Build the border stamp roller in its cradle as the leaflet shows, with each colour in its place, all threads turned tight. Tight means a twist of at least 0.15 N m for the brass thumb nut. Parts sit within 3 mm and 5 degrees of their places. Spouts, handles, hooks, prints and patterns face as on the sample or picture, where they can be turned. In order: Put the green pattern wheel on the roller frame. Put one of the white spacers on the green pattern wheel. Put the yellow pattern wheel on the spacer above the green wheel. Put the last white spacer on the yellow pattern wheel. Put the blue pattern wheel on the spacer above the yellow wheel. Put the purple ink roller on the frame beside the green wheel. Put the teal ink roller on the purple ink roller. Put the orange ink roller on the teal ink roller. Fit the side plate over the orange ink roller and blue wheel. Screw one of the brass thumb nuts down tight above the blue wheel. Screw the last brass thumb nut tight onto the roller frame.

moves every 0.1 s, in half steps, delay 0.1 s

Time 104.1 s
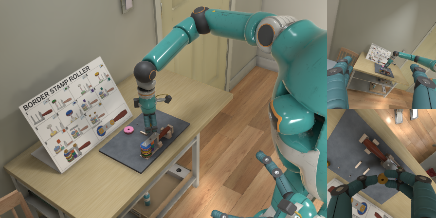C539 R475730509500600500528500404012t500485629i512513630m488514630e525654562 L529652373431507572563457565126t500575645i512426647m488426647e629694330

R498498472500406500500
R498498472502406501500
R499498475501406503500
R500498473499406502500
R498498472500406500500
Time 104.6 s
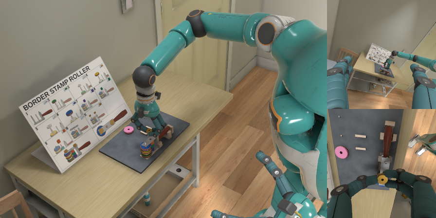C539 R475729501500600500593500463011t500485629i512513630m488513630e521654558 L529652373431507572563457565126t500575645i512426647m488426647e629694330

R498500472502406501500
R498500472502406501500
R499500475500412500500
R498502477500420500500
R499510484500448500500
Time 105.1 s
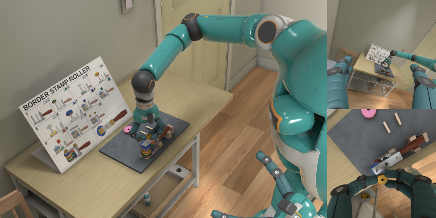C539 R474729494500600500588500548011t500485629i512513630m488513630e517655553 L529652373431507572563457565126t500575645i512426647m488426647e629694330

R498516490499476502500
R500514496
hold
hold
hold
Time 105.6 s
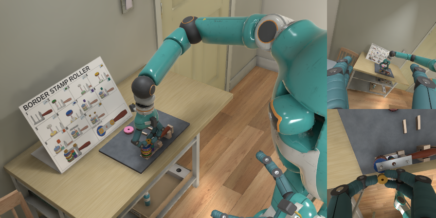C539 R474732491500600500573500569011t500485629i512513630m488513630e516657552 L529652373431507572563457565126t500575645i512426647m488426647e629694330

hold
R493500505
R487500512
R485500512
R486500511
R493502505
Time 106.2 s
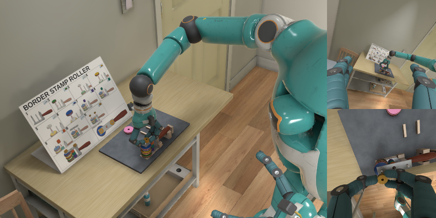C539 R472732493500600500573500568011t500485629i512513630m488513630e516657552 L529652373431507572563457565126t500575645i512426647m488426647e629694330

R497504501
R500508500
R500508500
R500508500
R500508500
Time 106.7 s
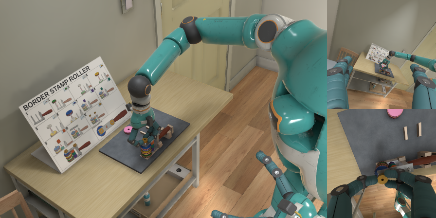C539 R471733494500600500573500568011t500485629i512513630m488513630e516657552 L529652373431507572563457565126t500575645i512426647m488426647e629694330

R500508500
R500508500
hold
hold
hold
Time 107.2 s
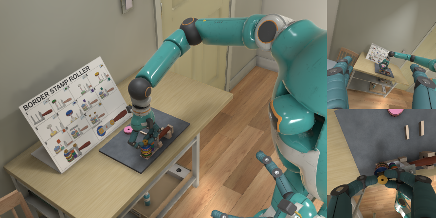C539 R471735494500600500573500568011t500485629i512513630m488513630e516658551 L529652373431507572563457565126t500575645i512426647m488426647e629694330

R499500502501546498500
R499500502501592498500
R499500502498606499500
R501500503498608499500
R502500501500610500500
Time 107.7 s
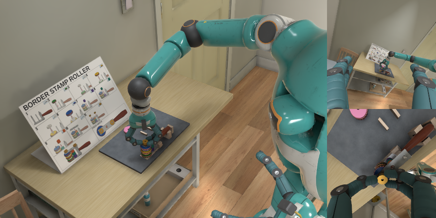C539 R471735494500600500599500510011t500485629i512513630m488513630e516660551 L529652373431507572563457565126t500575645i512426647m488426647e629694330

R500500500500610500500e504508500
R502500501498608499500
R502500501498608499500
R502500501499610497500
R503500499501610498500
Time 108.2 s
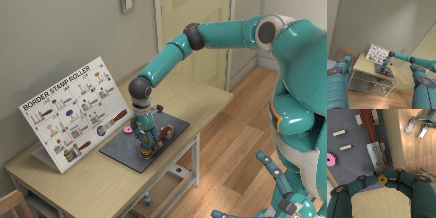C539 R471735494500600500559500419011t500485629i512513630m488513630e518664551 L529653373431507572563457565126t500575645i512426647m488426647e629694330

R501500498500608500500
R501500498498608499500
R502500501498608499500
R500500500500608500500
R501500498501608498500
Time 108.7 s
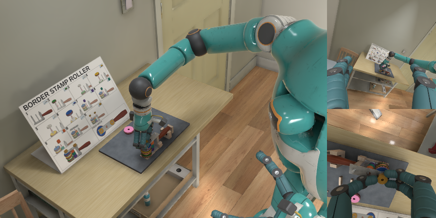C539 R472735494500600500460500408011t500485629i512513630m488513630e520669551 L529652373431507572563457565126t500575645i512426647m488426647e629694330

R501500498498610499500
R501500498498610499500
R501500498500608500500
R499500497500610500500
R498498499498608499500
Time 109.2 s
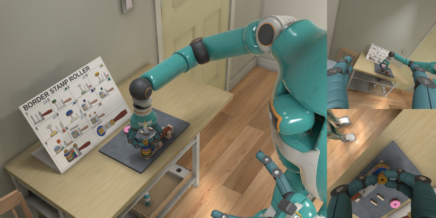C539 R472735494500600500401500488011t500485629i512513630m488513630e523676548 L529652373431507572563457565126t500575645i512426647m488426647e629694330

R498498499498608499500
R498500499500610500500
R498500499500610500500
R498500499498608499500
R500500500498608499500t500505498i500497499e510526480
